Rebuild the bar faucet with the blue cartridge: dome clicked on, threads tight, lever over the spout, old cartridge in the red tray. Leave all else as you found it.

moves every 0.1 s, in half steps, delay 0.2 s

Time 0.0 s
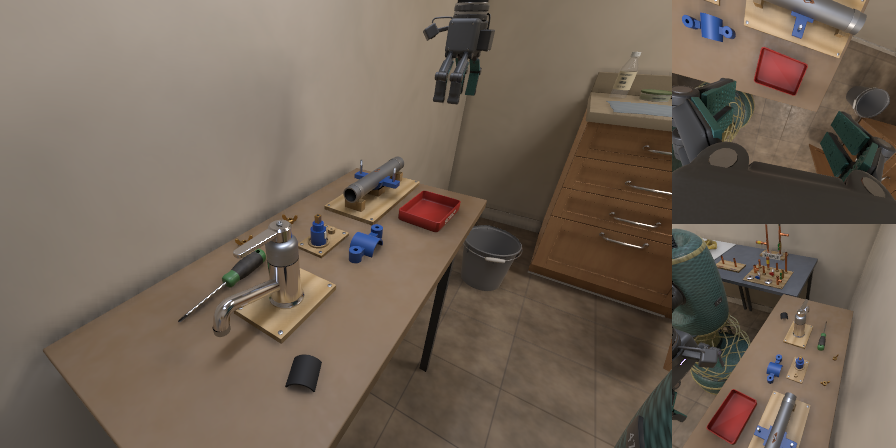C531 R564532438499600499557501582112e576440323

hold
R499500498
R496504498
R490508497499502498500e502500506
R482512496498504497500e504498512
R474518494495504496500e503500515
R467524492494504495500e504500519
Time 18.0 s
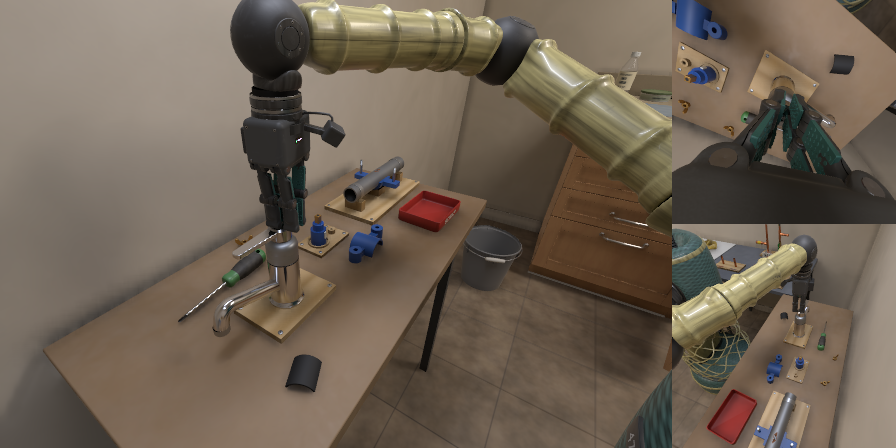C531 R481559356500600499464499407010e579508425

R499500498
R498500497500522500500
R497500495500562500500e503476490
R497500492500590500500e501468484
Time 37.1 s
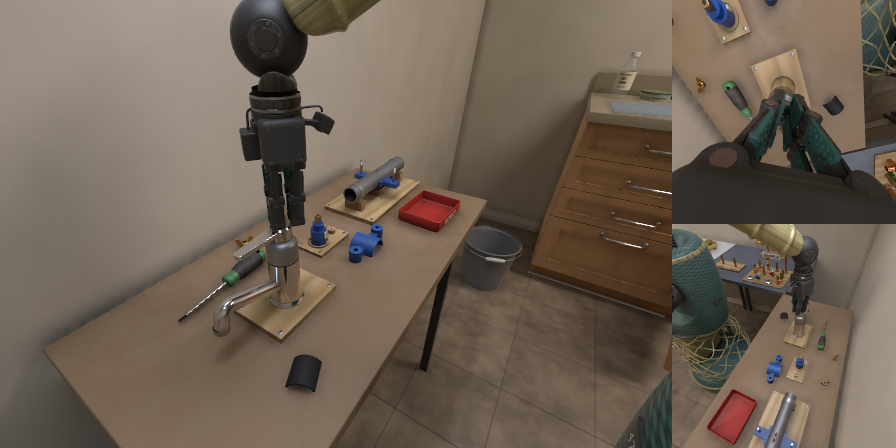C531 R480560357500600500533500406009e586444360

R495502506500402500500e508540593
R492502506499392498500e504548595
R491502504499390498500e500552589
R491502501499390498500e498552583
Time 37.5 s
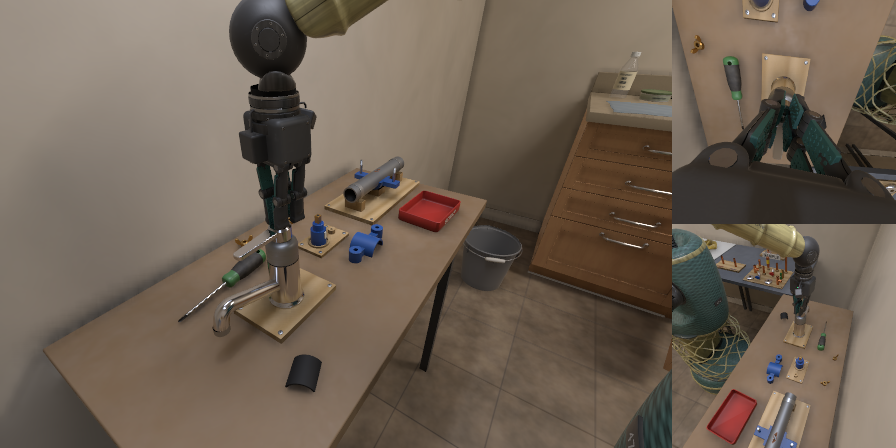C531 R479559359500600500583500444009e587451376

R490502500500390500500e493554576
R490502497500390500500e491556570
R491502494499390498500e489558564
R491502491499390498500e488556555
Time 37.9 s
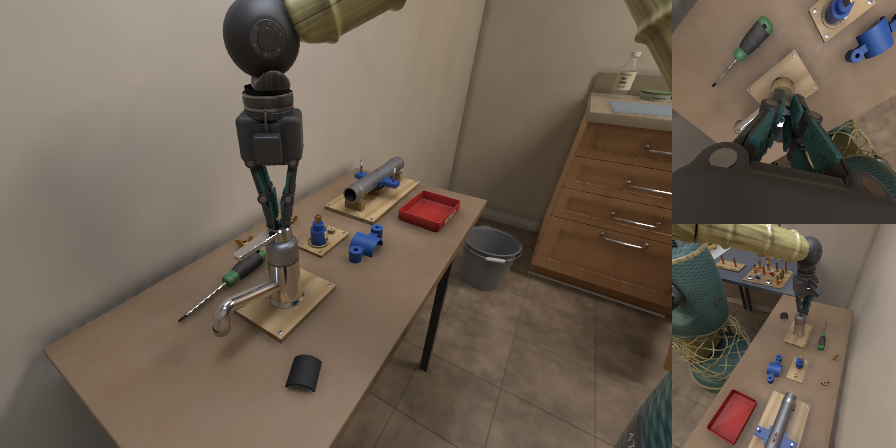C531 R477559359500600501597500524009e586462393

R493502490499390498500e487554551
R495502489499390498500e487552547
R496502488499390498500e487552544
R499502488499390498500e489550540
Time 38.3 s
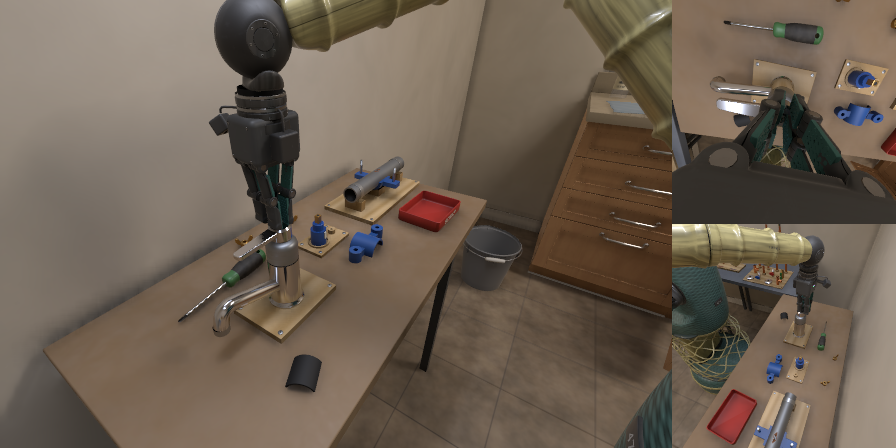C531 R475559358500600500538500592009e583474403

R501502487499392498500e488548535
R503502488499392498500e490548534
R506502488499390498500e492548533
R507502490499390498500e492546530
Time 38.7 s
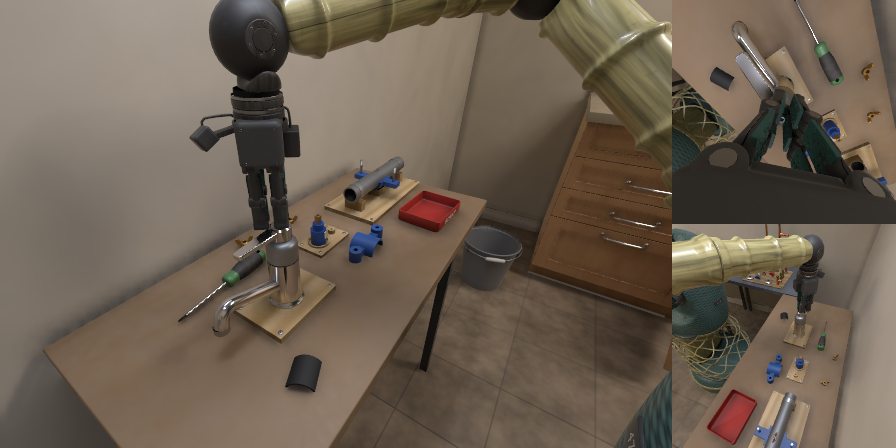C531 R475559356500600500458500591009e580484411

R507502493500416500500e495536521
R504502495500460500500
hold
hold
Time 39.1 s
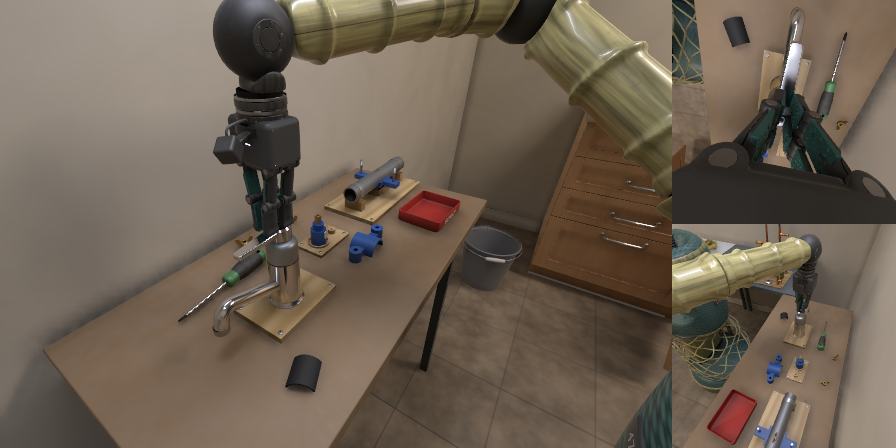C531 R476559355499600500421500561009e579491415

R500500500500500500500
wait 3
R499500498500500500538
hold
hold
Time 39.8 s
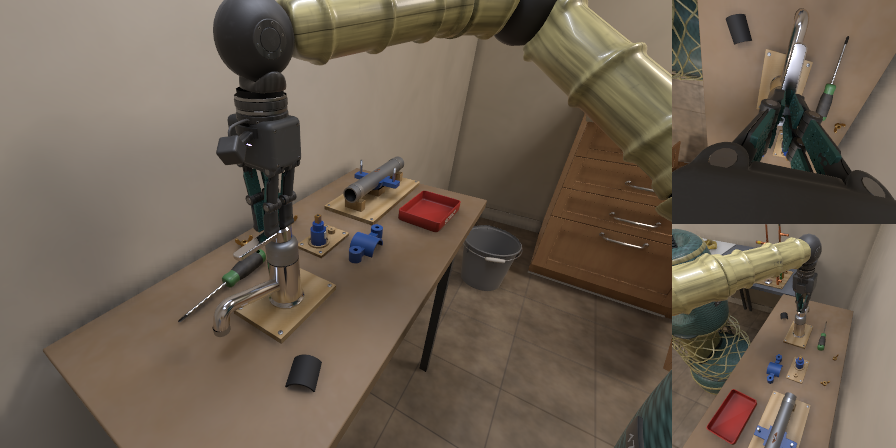C531 R476559355500600500420500560010e579491415

hold
hold
R506500505
R511502512500498500500
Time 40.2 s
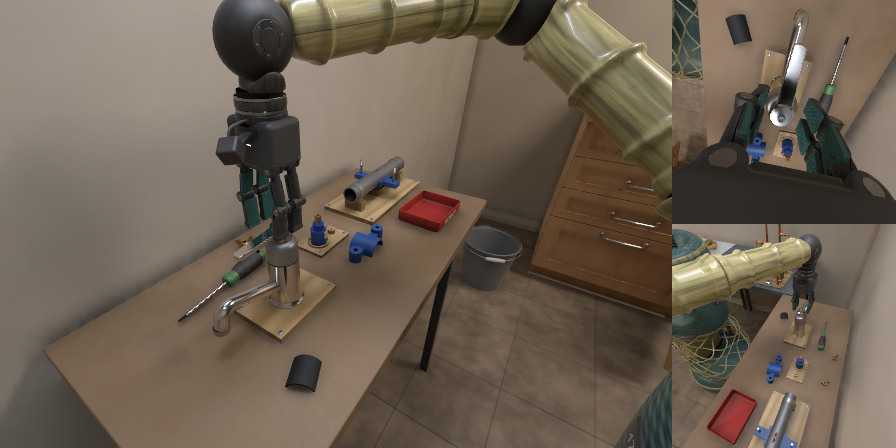C531 R476559355500600500420500560048e579491415

R508508511
R505514507500498500500
R501518502502496499500
R502518499
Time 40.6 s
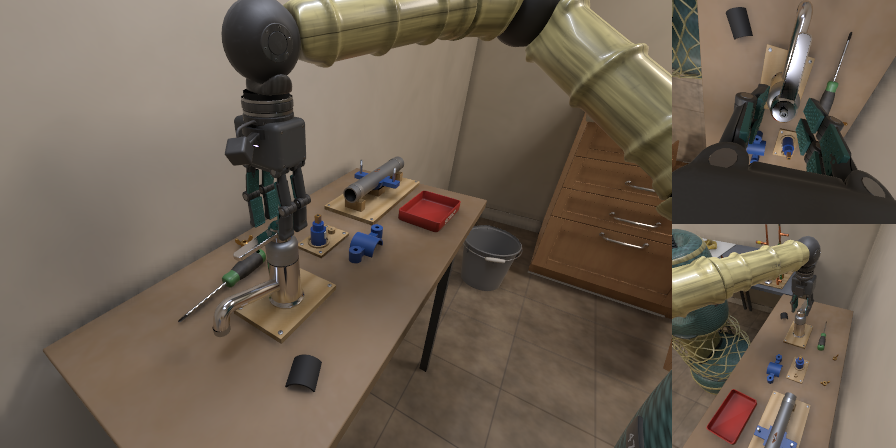C531 R478562357500600500419500559048e581492417

R502512499
hold
hold
hold
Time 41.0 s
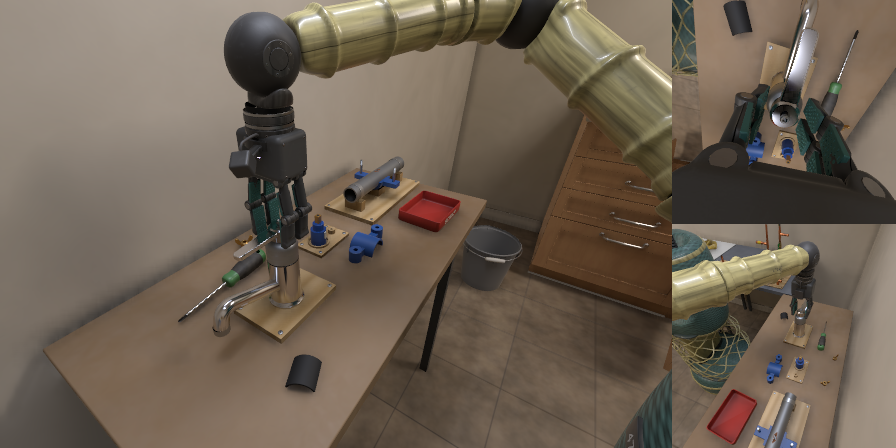C531 R478564357500600501419500558048e581492417

hold
hold
R500498500
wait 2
R500500500500500500460
R500500500500500500460
R500500500500500500460
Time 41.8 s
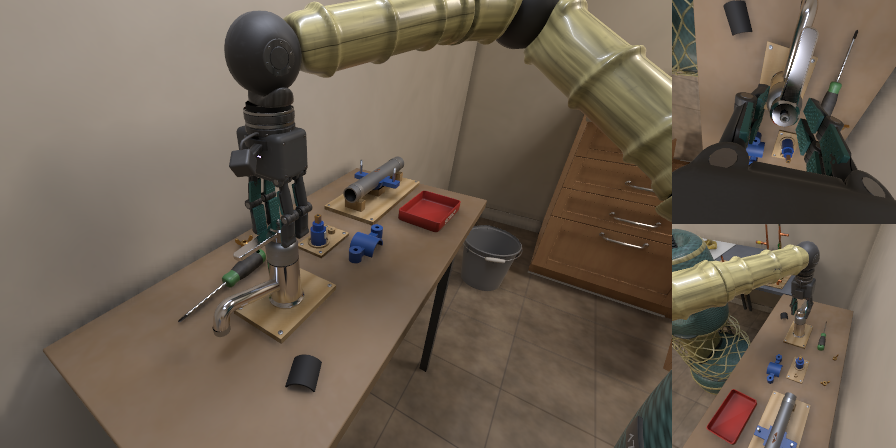C531 R478564357500600500419500558043e581492417

R499500498500500500490
R499500498500500500490
R499500498500500500490
hold
R499492498e501506504
R500482500e502502503
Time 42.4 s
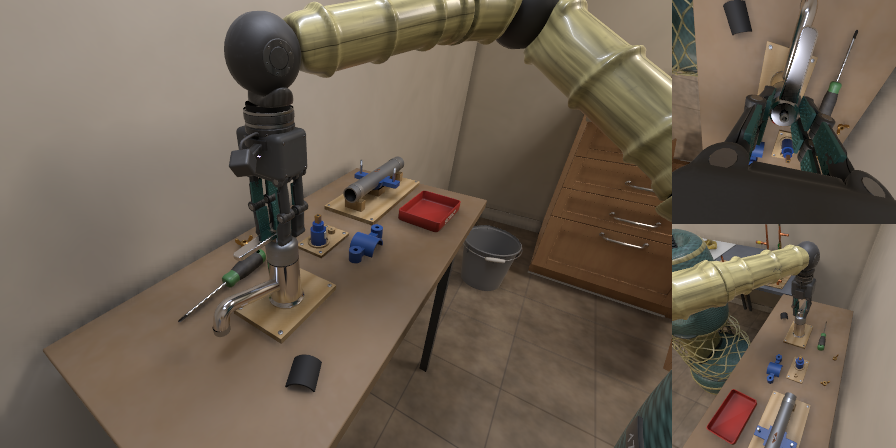C531 R478564357500600501419500558033e581492417

R502474499e505492497
R502474499
R516468501500514500500
R536462506500534497500
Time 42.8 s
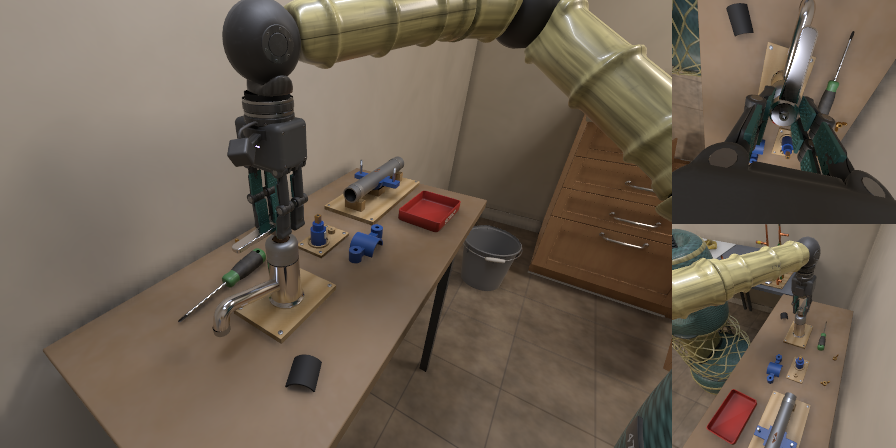C531 R478559357500600500419500558033e582491417

R573470512502560496500e560464501
R600488517505582494500e583462507
R614512522504592492500e592466508
R613532520501596492500e590476509
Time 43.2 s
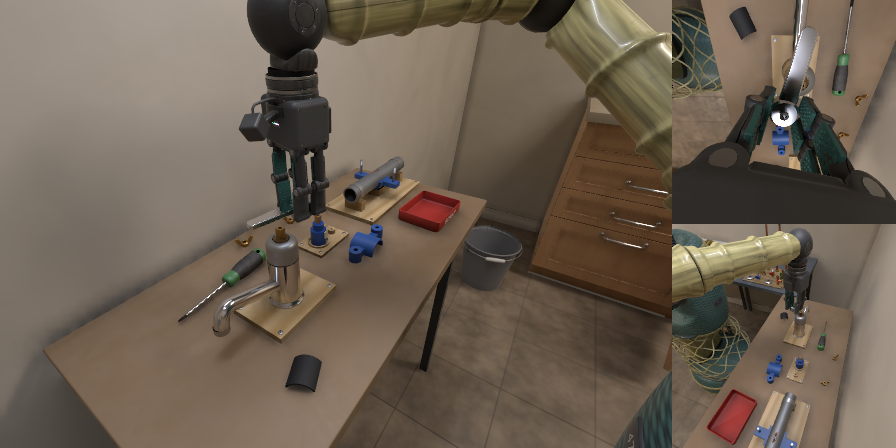C531 R493554359503600502450500587033e595484417

R598560516500598490500e574490511
R579584515497598490500e551500510
R556604509496590491500e528508512
R538610505497576492500e507516513
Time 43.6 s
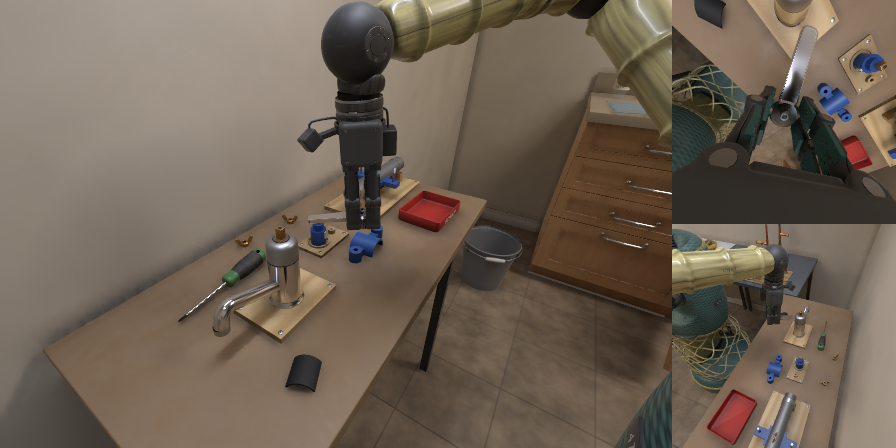C531 R514566363510599497522500598033e611481419

R521608502499548496500e488522514
R510598500e476526515
R504572499e477522512
R502544499
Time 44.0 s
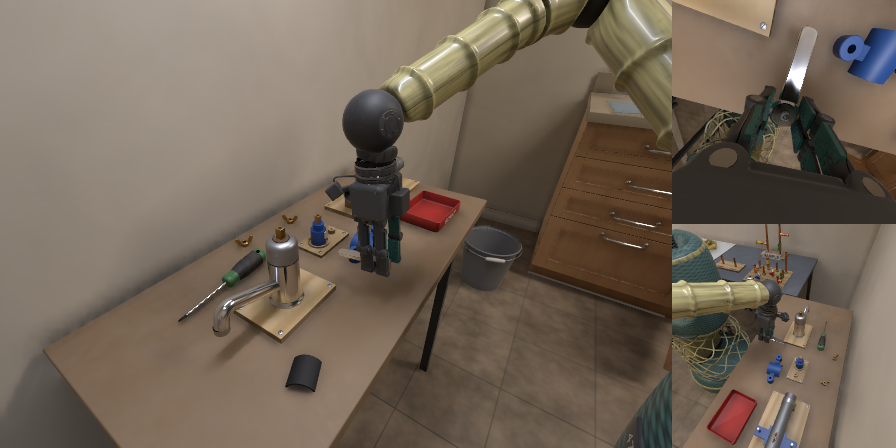C531 R520590364512599492556500583033e609486422

R500524500
R500516500
R500510500500502500500
hold
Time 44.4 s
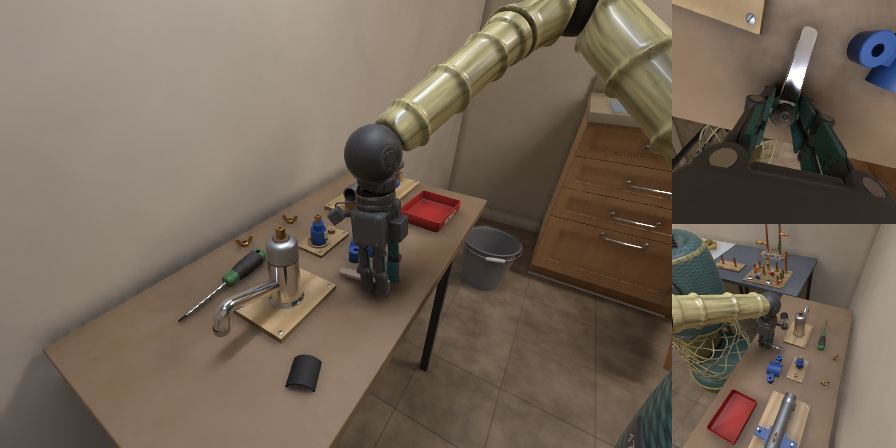C531 R520598364512599492556500583033e606488423

R499500498500500500500
hold
R500502500500500500532
hold
hold
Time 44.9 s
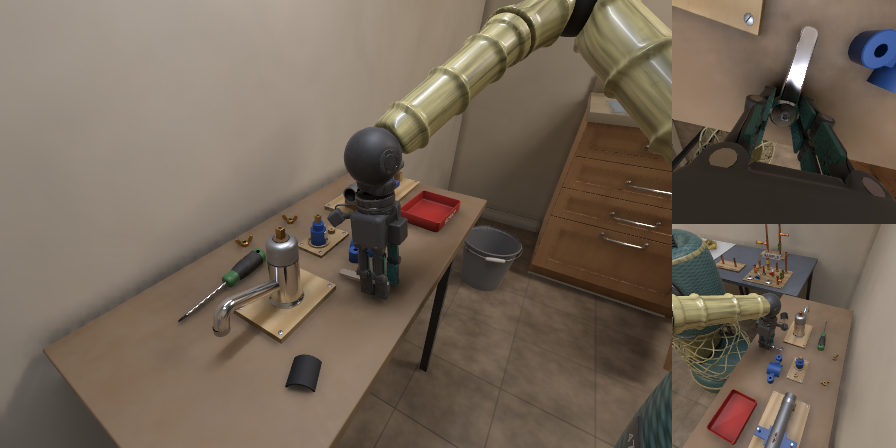C531 R520598364512599492557500582033e606488423

hold
R499496498
R499482498
R500464500e516492498
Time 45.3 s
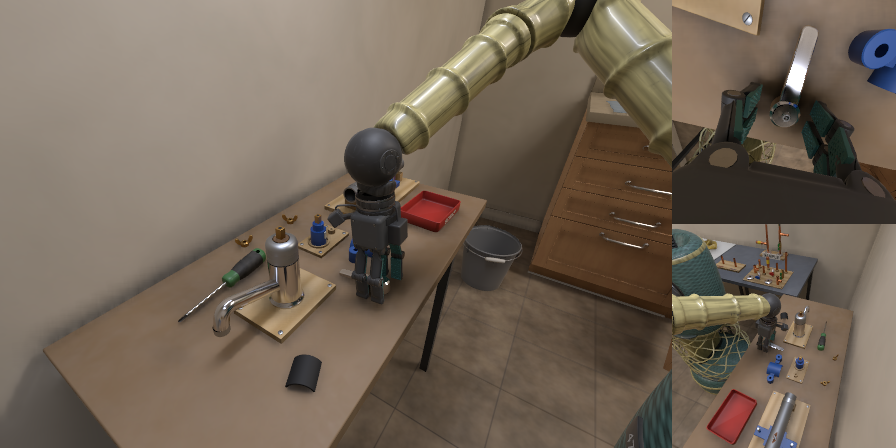C531 R520598364512599492557500582065e606488423

R499440498e525486497
R497420500e529476489
R488402497501500502500e528466480
R478392494502500503500e520462476
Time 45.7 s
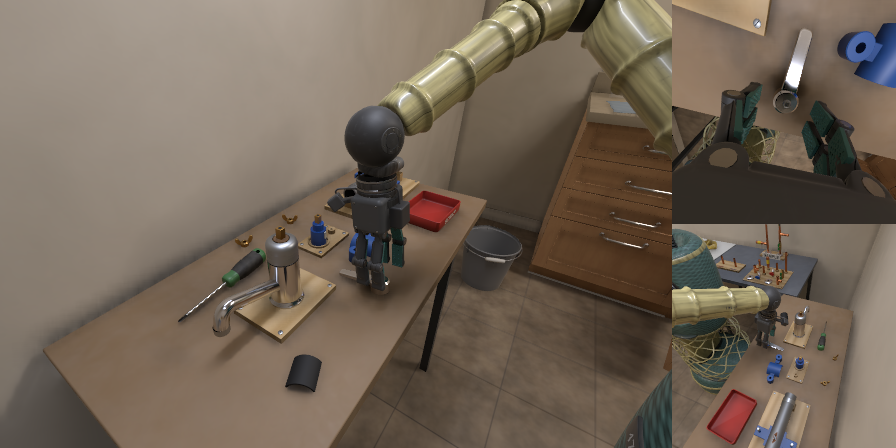C531 R519586364511599492557500582065e611484422

R460394492503500505500e499462471
R440404489503500505500e477462465
R418426485505500507500e449466460
R398448482507500507500e427474459
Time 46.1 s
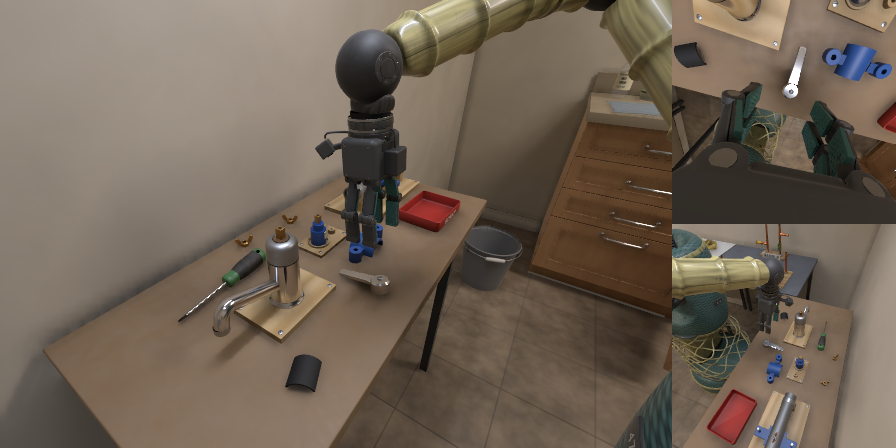C531 R511563363508600494557501582065e612476415

R387474480506500508500
R384494479505500507500
R404528483505500507500e415506470
R429560487505500507500e428520485
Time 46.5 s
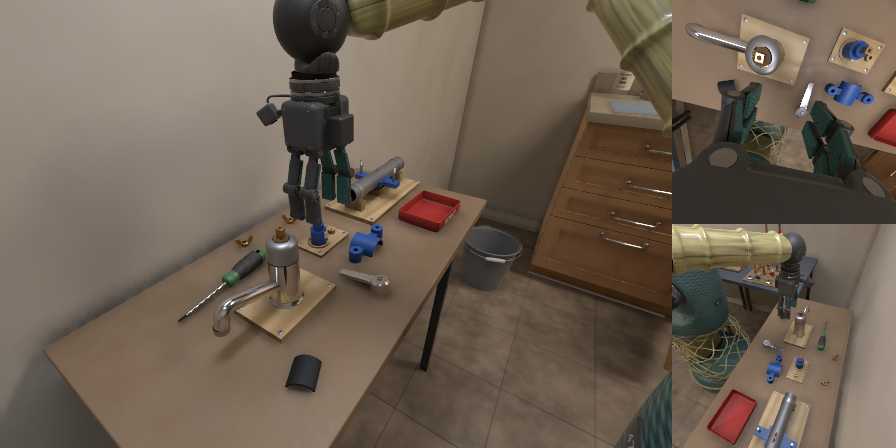C531 R488555359503600498557500582065e594471406

R459574495
R484568499
R499552498
R502536499e493514510
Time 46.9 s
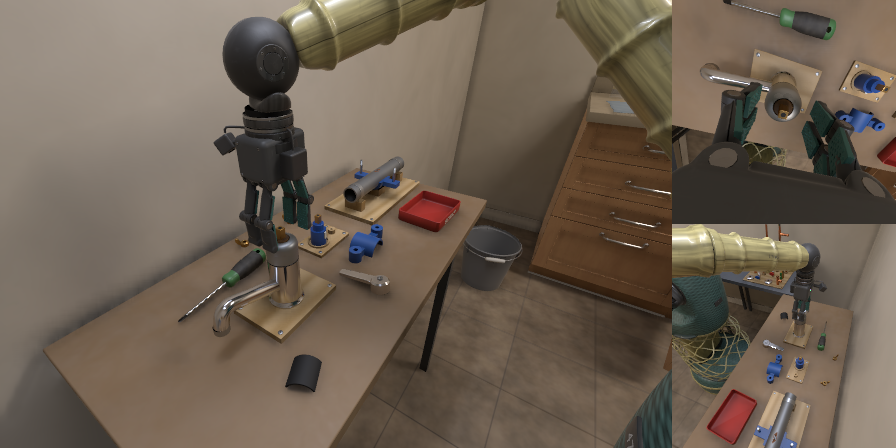C531 R478569357501600500557499582065e582475404

R501520502e497512510
R500508500e501504504
Re501500502
hold
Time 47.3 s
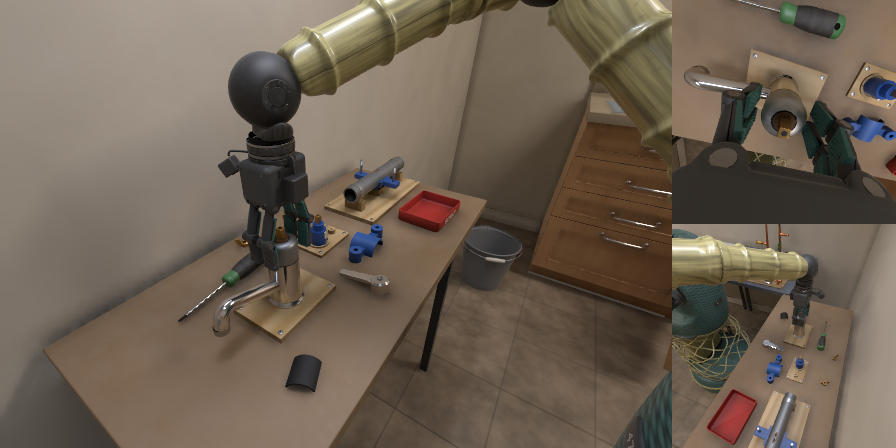C531 R478574357500600500557500582065e581477405

R500500500500500500460
R500500500500500500460
R500500500500500500460
R500500500500500500460
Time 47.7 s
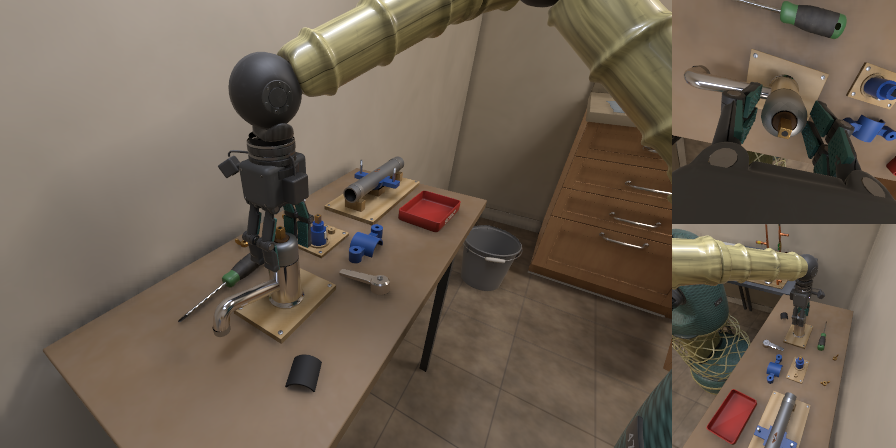C531 R478574357500600500557500582051e581477405

R500500500500500500490
R500500500500500500490
R500500500500500500490
R500492500
R500482500
R500472500
R502466499
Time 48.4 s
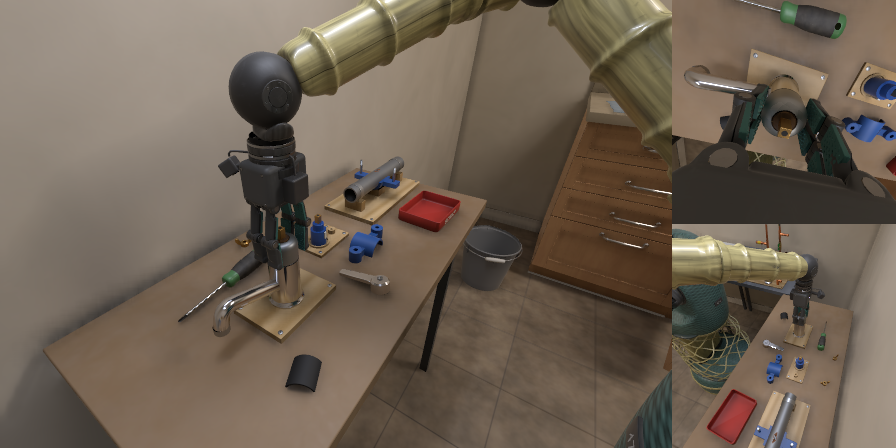C531 R478574357500600500557500582050e581477405

R500466500
R500456500
R516438488e527482496
R536428474e541474495
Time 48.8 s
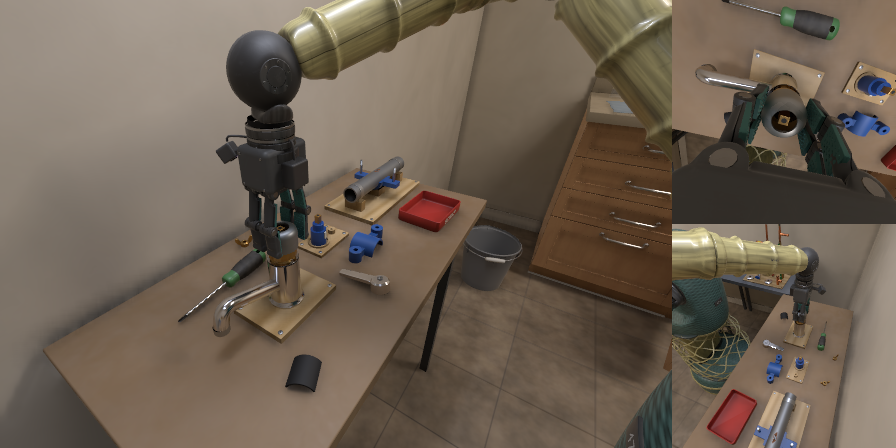C531 R478566357500600500557500582050e584473403

R564458459e549472497
R586504446e550478501
R583554448e533492506
R567586457e509504509
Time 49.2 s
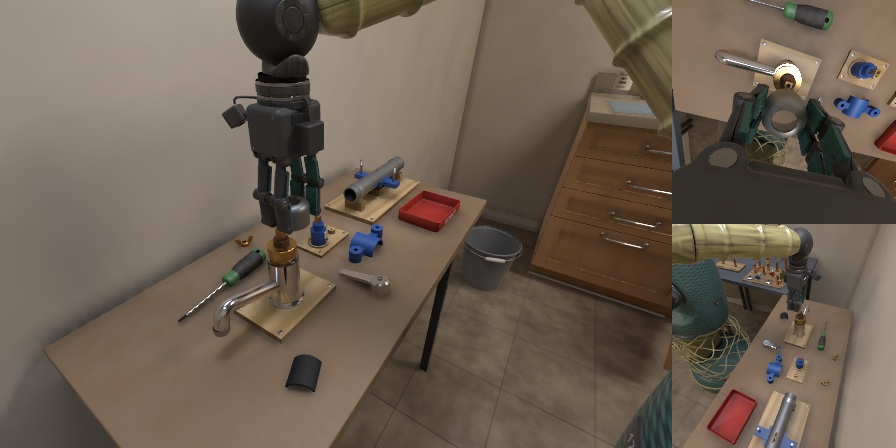C531 R488555350499600501557500582050e594468403

R547608469e484516509
R530618481e467522509
R517616490e457528509
R508606494e455528505
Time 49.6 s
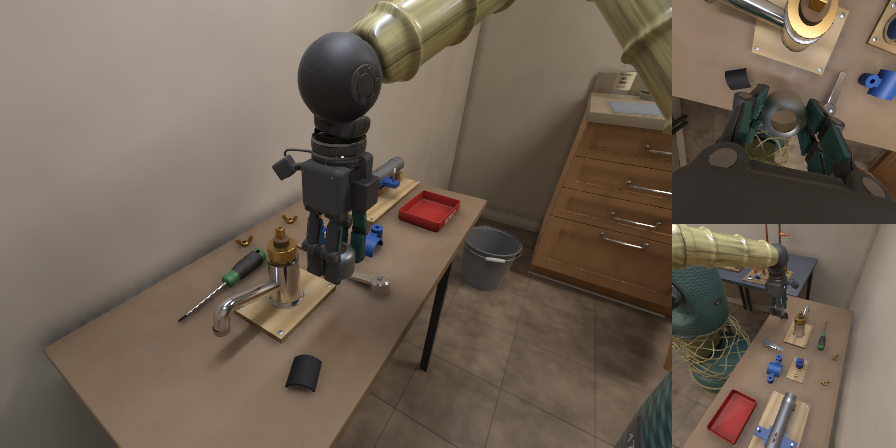C531 R502575342500600501557499582050e591470404

R502578496e462522502
R502548499e477512502
R502526499
R502518499
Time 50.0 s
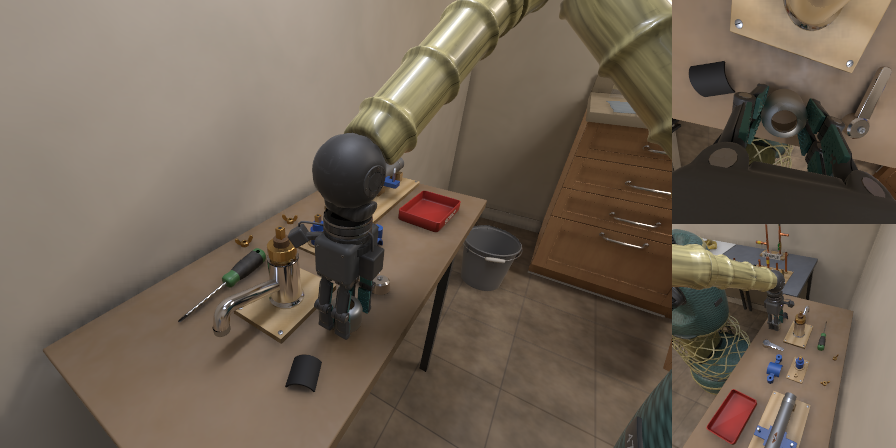C531 R503595341500600500557500582050e583475405

R500510500
hold
hold
R500500500
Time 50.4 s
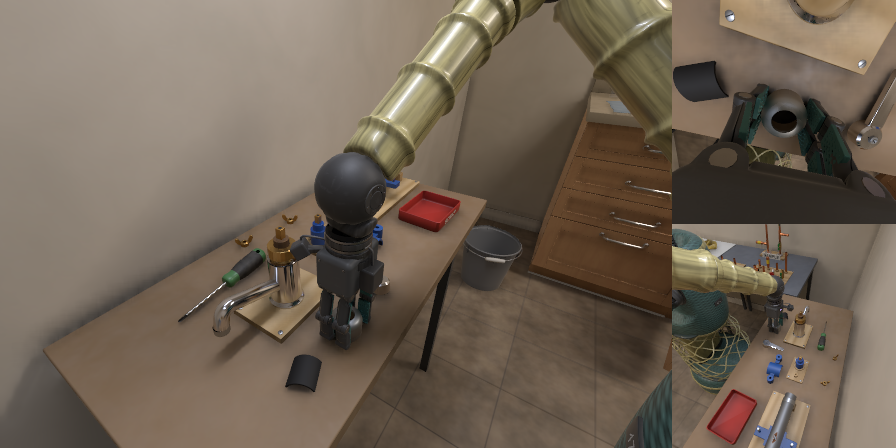C531 R504598341500600500557500582050e582476404

hold
hold
hold
R500500500500500500513
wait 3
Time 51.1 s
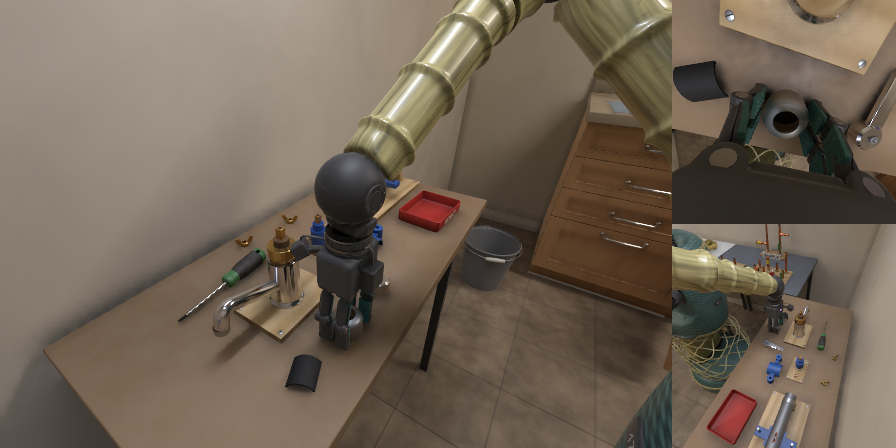C531 R504599341500600500557500582063e582476404

R499494498
R499480498
R500460500
R498432501e537484503
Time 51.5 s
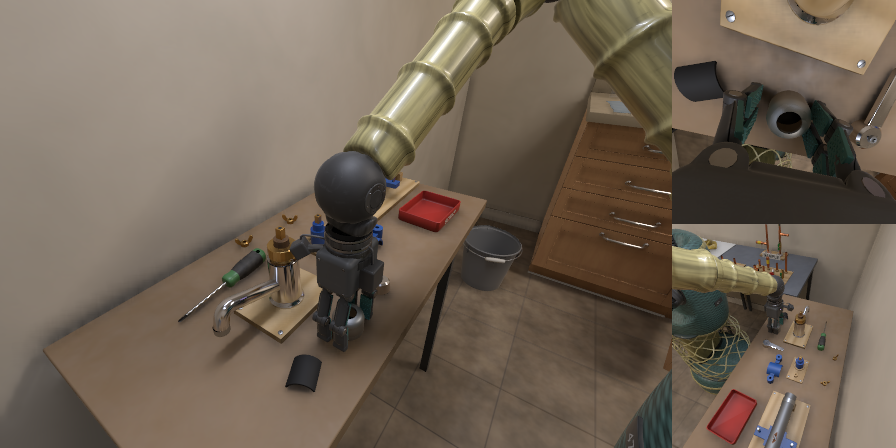C531 R503597341500600500557500582063e583475404

R497412502500506500500e544478500
R492408503500532500500e543462484
R489412505500562500500e538448463
R483420507500586500500e533438447
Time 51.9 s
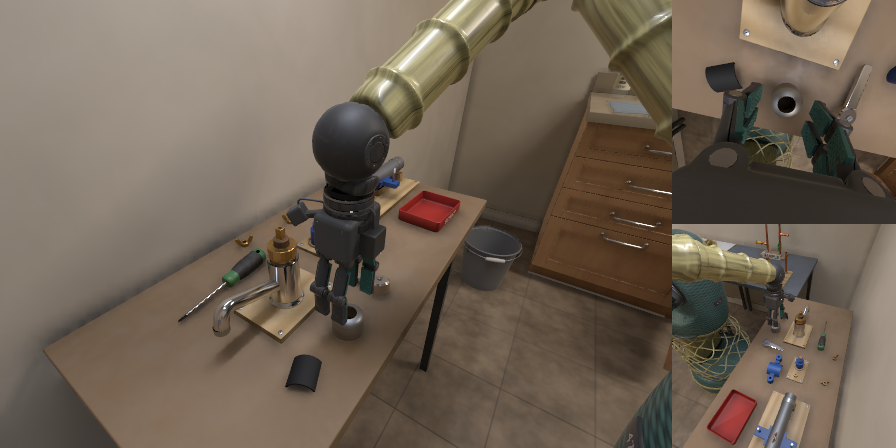C531 R503579341500600500565500576063e591469403

R478428514500602500500e525436435
R470436519500608500500e518438428
R460442524500608500500e507444424
R452454529501608502500e491452423
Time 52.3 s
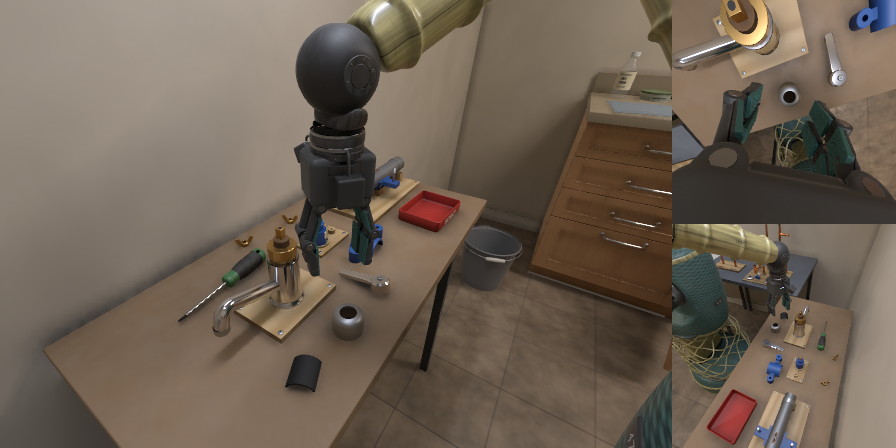C531 R497562345500600500600500502063e597456389

R446466534501606502500e479460422
R439482539501606502500e465468420
R438500537501604502500e454478422
R449528529501592502500e445490434
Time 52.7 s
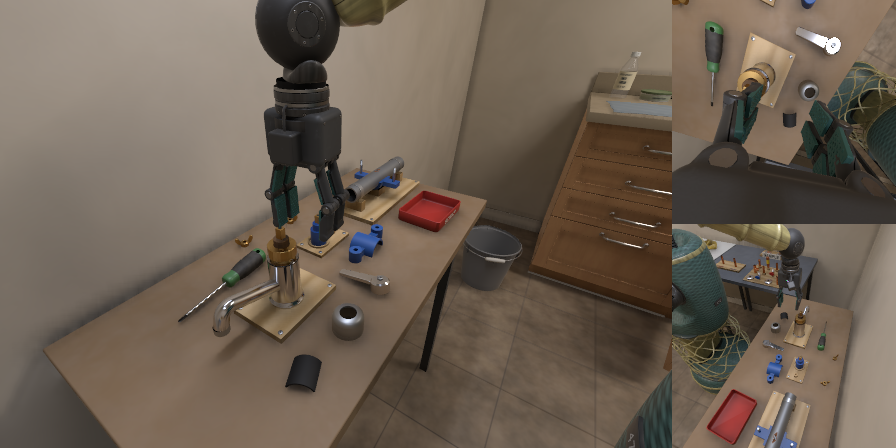C531 R486555352501600500577499436063e593447372

R465554523501570502500e442492429
R482566513501538502500e446492425
R496562501e459496436
R502548499e473502465
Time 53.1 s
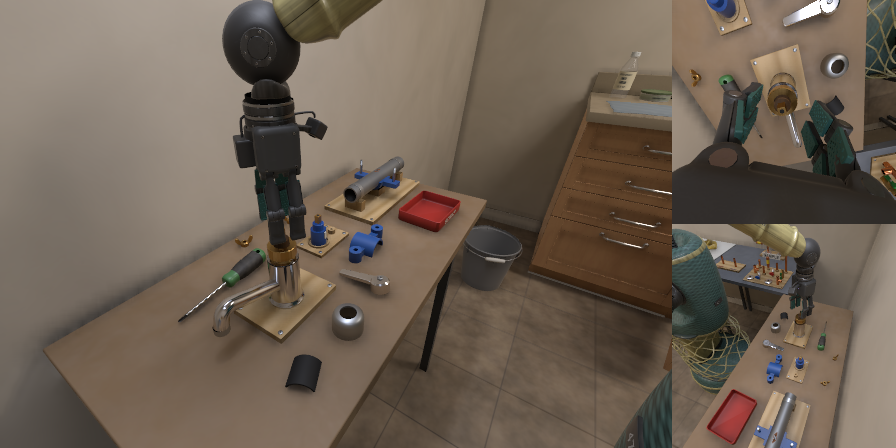C531 R477565357501600500533499406063e580445357

R501530502
R501514502
R502504499
hold
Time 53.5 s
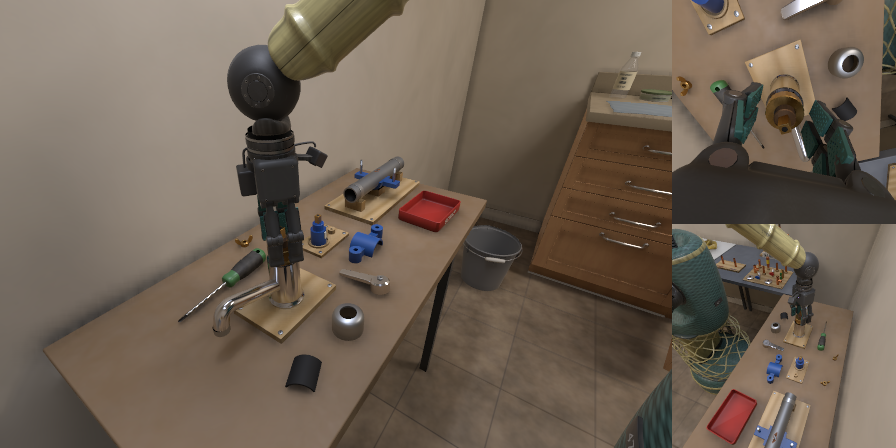C531 R477572357500600500533500406063e576446353

hold
R500500500500500500460
R502500499500500500460
R502500499500500500460
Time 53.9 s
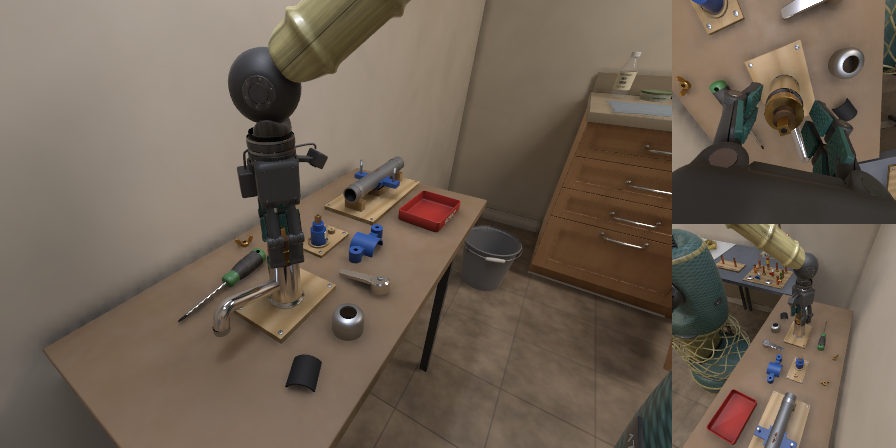C531 R478572357500600500533500406057e576446353

R500500500500500500490
R500500500500488500490
R500500500500446500490
R500500500500404500500e514526586
